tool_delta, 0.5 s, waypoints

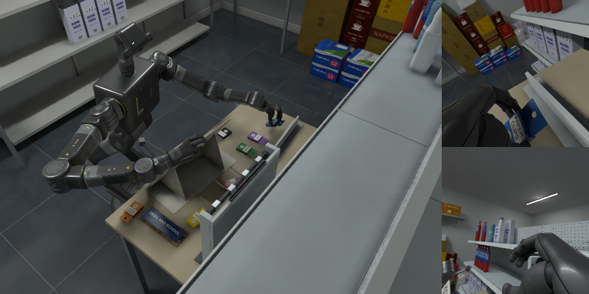R -83 923 925, 59 43 68, 65 -75 -9, 34, tips 15 23 124, 24 71 125, 6 71 125, -10 41 66, -21 39 59. L 287 1209 1373, 20 98 -9, -64 6 -77, 45, tips 15 -15 125, 24 -75 125, 7 -75 125, -10 -43 56, -22 -41 51. Base. Camera 1279, 0 71 70, 100 0 0

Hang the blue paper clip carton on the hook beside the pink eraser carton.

R543601565468472508501t500500500i500500500m500500500r500500500l500500500 L519569444498568510486t501488499i499508499m500505499r499500500l500500500
